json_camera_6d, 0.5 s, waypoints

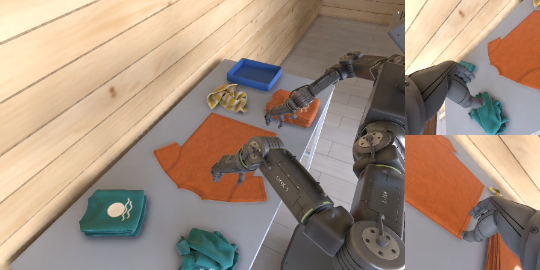R 330 -47 1347, 5 73 68, -86 -32 40, 40, tips 13 14 105, 18 66 106, 3 66 105, -10 64 102, -23 67 92. L 83 126 863, 6 73 68, 85 32 -41, 48, tips 13 -10 105, 18 -71 106, 3 -71 105, -10 -70 102, -23 -72 92. Base. Camera 981, -5 -73 -68
{"right": {"position": [0.330, -0.047, 1.347], "rotation": [-0.508, 0.604, -0.614, -0.860, -0.317, 0.400], "gripper": 0.040, "thumb": [0.013, 0.014, 0.105], "index": [0.018, 0.066, 0.106], "middle": [0.003, 0.066, 0.105], "ring": [-0.010, 0.064, 0.102], "little": [-0.023, 0.067, 0.092]}, "left": {"position": [0.083, 0.126, 0.863], "rotation": [0.517, -0.604, 0.607, 0.854, 0.317, -0.412], "gripper": 0.048, "thumb": [0.013, -0.010, 0.105], "index": [0.018, -0.071, 0.106], "middle": [0.003, -0.071, 0.105], "ring": [-0.010, -0.070, 0.102], "little": [-0.023, -0.072, 0.092]}, "base": [0.000, 0.000, 0.000]}

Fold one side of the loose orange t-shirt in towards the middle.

{"right": {"position": [0.331, -0.038, 1.356], "rotation": [-0.509, 0.604, -0.613, -0.860, -0.317, 0.401], "gripper": 0.019, "thumb": [0.013, 0.024, 0.103], "index": [0.018, 0.058, 0.104], "middle": [0.003, 0.060, 0.105], "ring": [-0.010, 0.061, 0.102], "little": [-0.023, 0.063, 0.092]}, "left": {"position": [0.096, 0.136, 0.966], "rotation": [0.510, -0.607, 0.610, 0.858, 0.317, -0.403], "gripper": 0.039, "thumb": [0.013, -0.014, 0.105], "index": [0.018, -0.067, 0.105], "middle": [0.003, -0.067, 0.105], "ring": [-0.010, -0.068, 0.102], "little": [-0.023, -0.070, 0.092]}, "base": [0.000, 0.000, 0.000]}
